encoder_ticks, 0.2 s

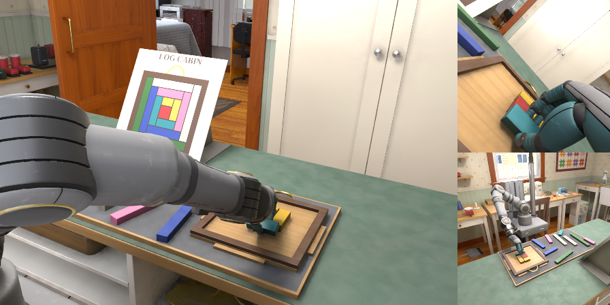R joints -77 -49 -112 116 23 6 -84, 457 -242 42, 35 0 -94, 94 4 34, 20, tips 13 22 105, 18 55 105, 3 55 105. Torso joints 485. Base. Camera -163 -468 466, 82 41 -39, 45 -89 4
1169,1487,771,3371,2312,2112,1087,20,13,22,105,18,55,105,3,55,105,485,0,0,2048

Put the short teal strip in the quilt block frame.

1168,1490,770,3371,2313,2113,1088,21,13,21,105,18,56,105,3,56,105,485,0,0,2048
